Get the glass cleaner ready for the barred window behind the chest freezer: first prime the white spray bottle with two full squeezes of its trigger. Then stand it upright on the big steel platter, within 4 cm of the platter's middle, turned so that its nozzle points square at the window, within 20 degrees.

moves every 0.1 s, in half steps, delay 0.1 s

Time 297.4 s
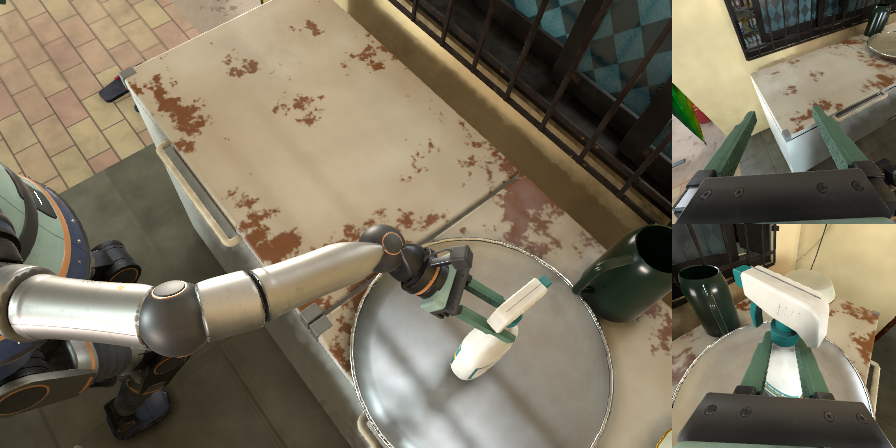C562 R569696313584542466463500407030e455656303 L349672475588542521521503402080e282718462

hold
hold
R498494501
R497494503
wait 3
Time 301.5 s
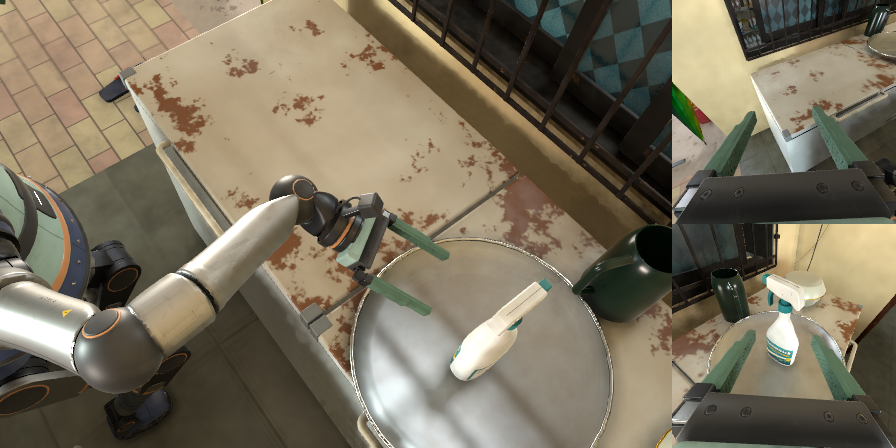C562 R539683325584542466463500407080e445643290 L349672475588542521521503402080e282718462

hold
hold
hold
hold
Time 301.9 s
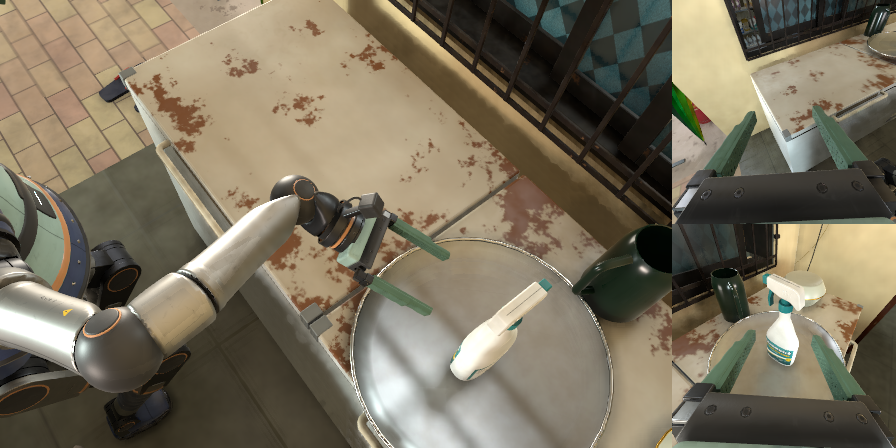C562 R540683325584542466463500407080e445643290 L349672475588542521521503402080e282718462

hold
hold
hold
hold
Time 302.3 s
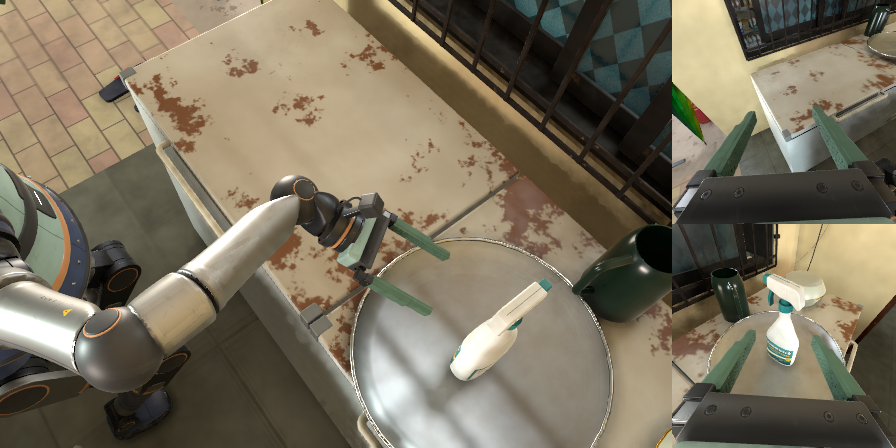C562 R540683325584542466463500407080e445643290 L349672475588542521521503402080e282718462

done
